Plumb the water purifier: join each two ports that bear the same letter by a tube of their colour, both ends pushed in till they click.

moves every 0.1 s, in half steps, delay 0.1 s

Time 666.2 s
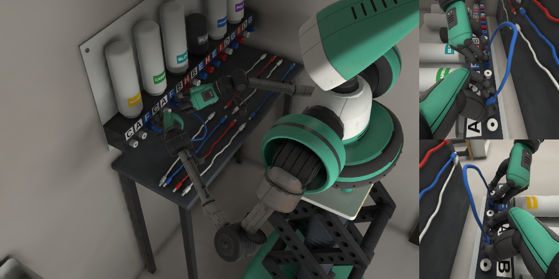C547 R475778550436563544432480430019t515530624i524564625m506564625r490540566l479539559e602770555 L455777523433562541463520409019t515470624i524436626m506436625r490460566l479461560e516769410

hold
hold
R498500501500500500500 L500502500
hold
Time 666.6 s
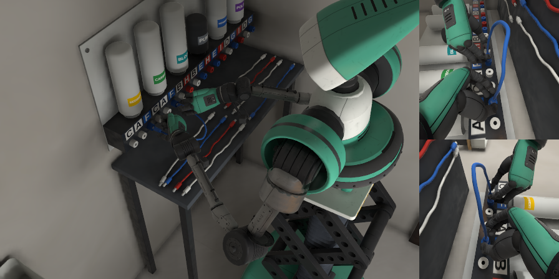C547 R476778550434556551430480432019t515530624i524564625m506564625r490540566l479539559e605772551 L456777523427555541464520409019t515470624i524436626m506436625r490460566l479461560e520771410

Rt500505500i500496500m500495500 L502500499500498500500t500495500i500506500m500505500
R499496498 L502502499
R499494498i500495500m500494500 Lt500495500i500507500m500505500
Rt500504500i500495500m500494500 Lt500495500i500507500m500505500
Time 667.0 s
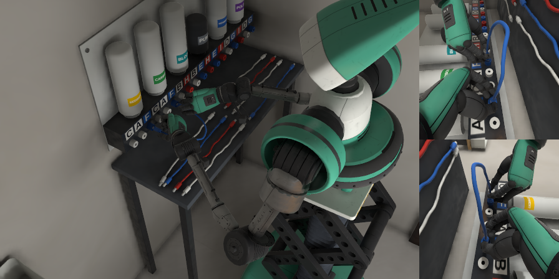C547 R475778550434556551430480432012t515533624i524561625m506560626r490540566l479539559e604772551 L456777522427555540465520408011t515467624i524441626m506440625r490460566l479461560e520772410

Rt500504500i500495500m500494500 L501500502t500496500i500507500m500505500
Rt500504500i500495500m500494500 Lt500495500i499506499m500505500
Rt500505500i500495500m500499499 Lt500494499i499507498m500500499
R498500501t500506500i500495500 Lt500493499m500499499
